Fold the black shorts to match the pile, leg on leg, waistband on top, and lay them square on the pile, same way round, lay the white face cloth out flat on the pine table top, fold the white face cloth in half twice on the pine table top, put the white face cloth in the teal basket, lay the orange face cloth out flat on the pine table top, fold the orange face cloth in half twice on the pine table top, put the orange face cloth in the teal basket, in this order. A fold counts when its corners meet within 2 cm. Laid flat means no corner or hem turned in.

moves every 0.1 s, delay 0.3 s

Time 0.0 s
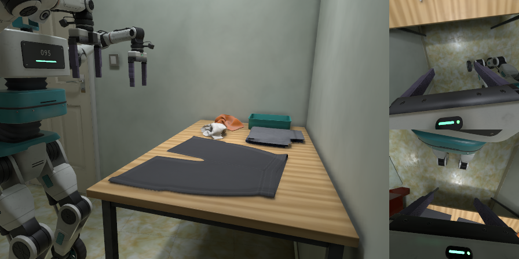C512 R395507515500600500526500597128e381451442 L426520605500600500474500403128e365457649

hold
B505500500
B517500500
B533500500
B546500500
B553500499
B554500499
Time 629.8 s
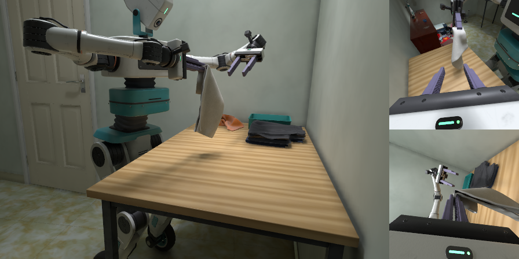C512 R509495510562514577505597478006e395478439 L547501543451557434420500559060e543486648

hold
hold
hold
hold
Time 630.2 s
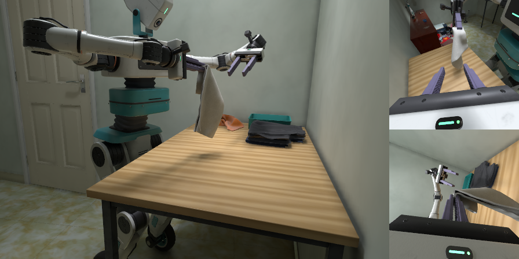C512 R509495510562514577505597478006e395478439 L547501543451557434420500559060e543486648

hold
hold
hold
hold
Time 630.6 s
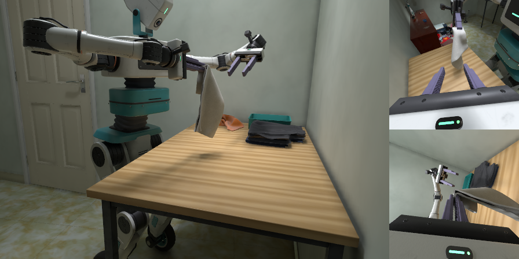C512 R509495510562514577505597478006e395478439 L547501543451557434420500559060e543486648

hold
hold
hold
hold
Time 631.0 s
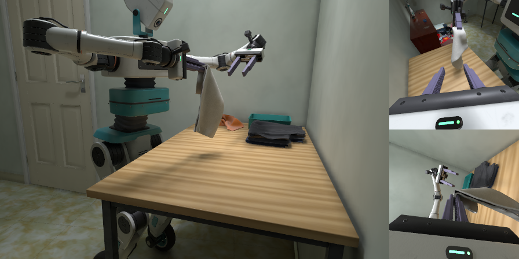C512 R509495510562514577505597478006e395478439 L547501543451557434420500559060e543486648

hold
hold
hold
hold
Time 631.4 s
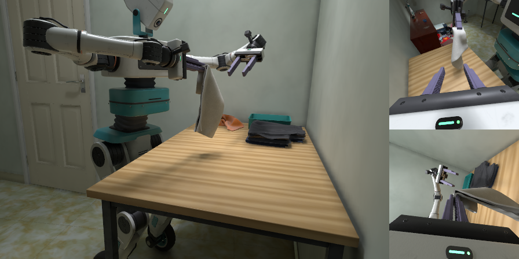C512 R509495510562514577505597478006e395478439 L547501543451557434420500559060e543486648

hold
hold
hold
R501500499501501501500
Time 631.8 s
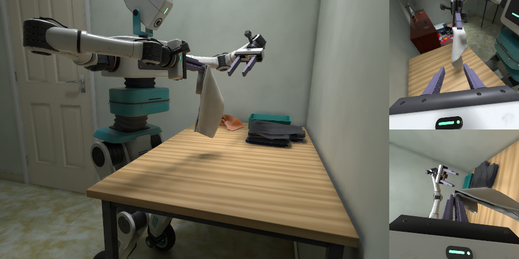C512 R509495510562514577505597478006e395478439 L547501543451557434420500559060e543486648

hold
R501499498502501503500
R502498497503502504500
R503498496504503505500
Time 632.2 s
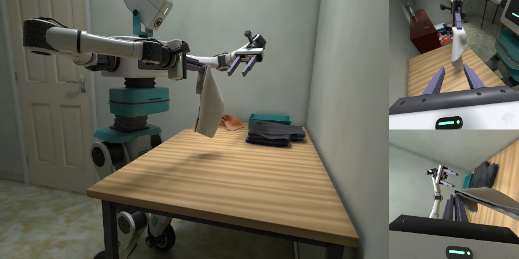C512 R510495510562514577504598479006e395478439 L547501543451557434420500559060e543486648

R504498495504504506500
R505497494505505507500
R505498494506505508500
R505498493506505509500
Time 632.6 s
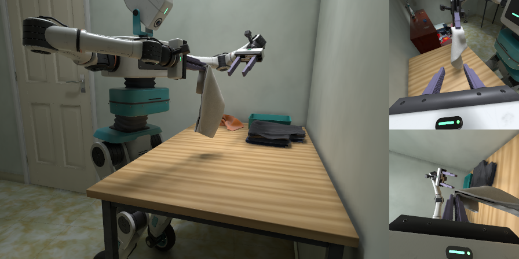C512 R510495509564515575497599484006e395477439 L547501543451557434420500559060e543486648

R506497493506506510500
R506497493506506510500
R505498494507505509500
R505498493507506509500
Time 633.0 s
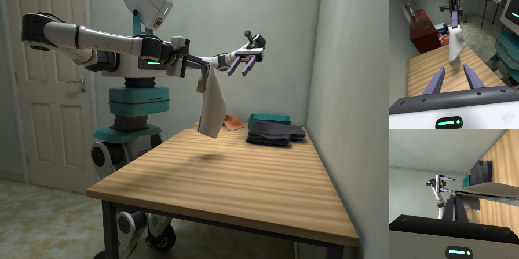C512 R513494506568516572484598493006e394474440 L547501543451557434420500559060e543486648

R505498494506506509500
R505497495506505509500 L500500500
R505498494506505509500
R505499493506506509500
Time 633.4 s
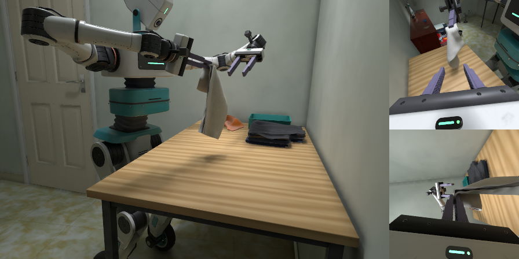C512 R515493503571519567470595505006e394471440 L547501543451557434420500559060e543486648

R505498494507506509500
R504498495507505509500
R504499495506505509500
R505500495506506509500
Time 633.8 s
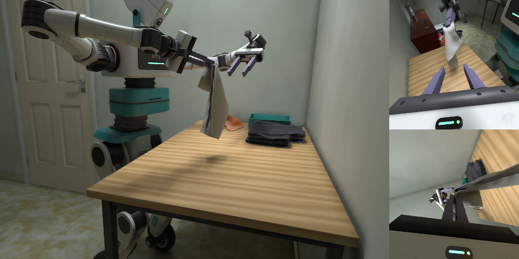C512 R517492500574523563458589517006e395466441 L547501543451557434420500559060e543486648

R505500495506506509500
R504500495507506509500
R504500494508506508500
R504500495508507507500
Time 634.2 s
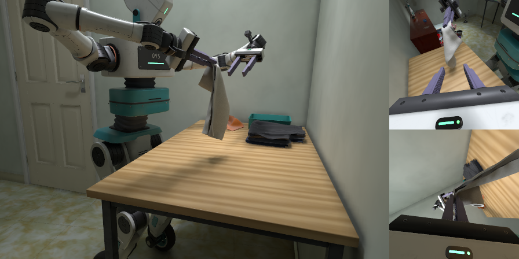C512 R519492498576527560448581529006e395461443 L547501543451557434420500559060e543486648

R505499495507507507500
R504500496507506507500
R504500495508507507500
R504500495508507507500
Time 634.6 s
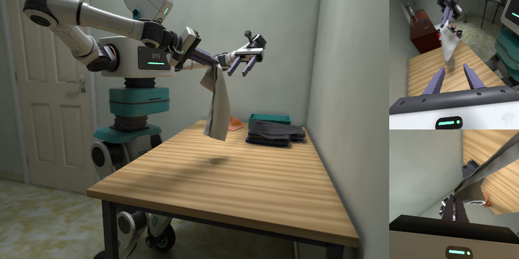C512 R521491496578529555443570544006e396457444 L547501542451557434420500559060e543486648

R504499496507506507500
R504500496507507508500
R504500496508507508500
R504500496508507507500
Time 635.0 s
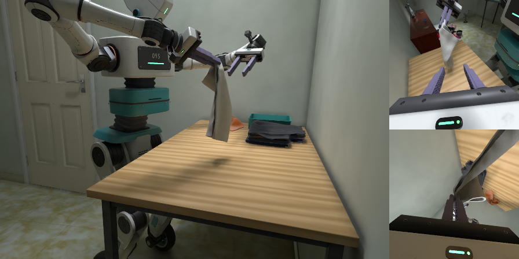C512 R523491494580531551441558557006e397453446 L547501543451557434420500559060e543486648

R504500495507507507500
R503500496507506507500
R503500496508506507500
R504500496508507507500
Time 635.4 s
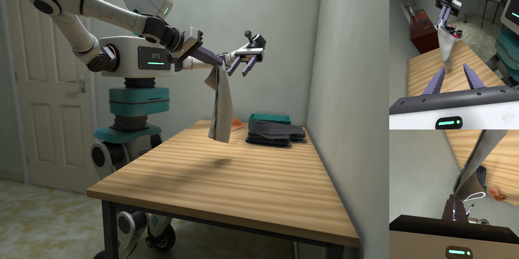C512 R524491492582534547442544569006e398448449 L547501543451557434420500559060e543486648

R504500496507507507500
R503500497507506507500
R503500497507506507500
R503500497507506507500
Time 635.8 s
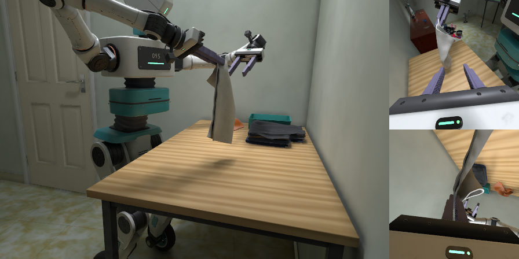C512 R526491490582538543446529579006e399443452 L547501542451557434420500559060e543486648

R502499498506505506500
R502500499504504504500
R502500498504503503500
R501500499503502503500e501500501
